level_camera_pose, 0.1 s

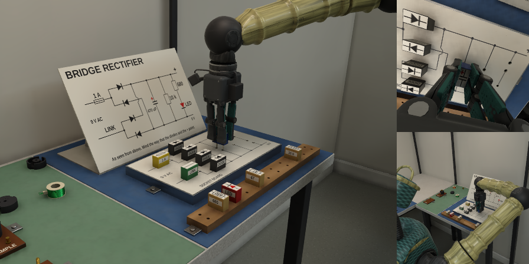R 62 367 938, 1 100 0, 64 0 77, 17. Camera 410, 1 36 93, 100 -2 0
R515592484501600500564500577017

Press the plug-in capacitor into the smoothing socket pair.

R515594484500600499564500577000
